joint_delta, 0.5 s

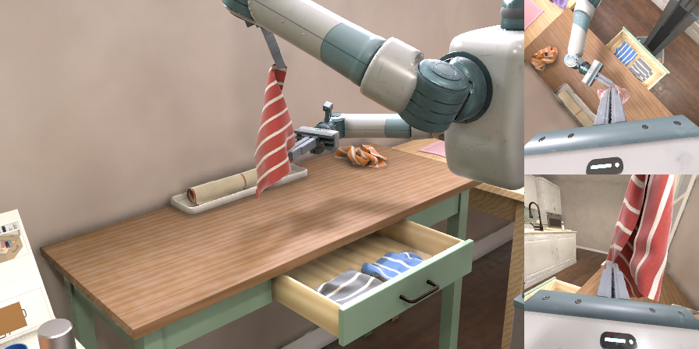R joints 54 17 -59 61 138 -70 -90, 649 77 1072, -25 97 -7, 97 25 -1, 3. L joints 117 19 -109 63 137 -92 -84, 674 85 1326, -20 -28 -94, -81 58 0, 2. Torso joints 839. Base. Camera -589 1182 1622, 73 -59 -34, -64 -77 -4

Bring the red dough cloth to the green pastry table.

R516529487537472520529501 L509520491529496532566498 B500500500
